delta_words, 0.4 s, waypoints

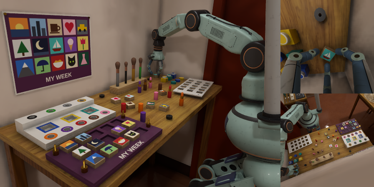R 125 336 1419, 0 100 1, -36 -1 93, 49, tips 0 -32 146, 29 16 147, -28 16 147. Base. Camera 370, 1 33 94, 100 -4 0

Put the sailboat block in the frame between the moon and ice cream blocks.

R down 10 tipaway 0 open 1t500499501i500500500m500500500 B500500500
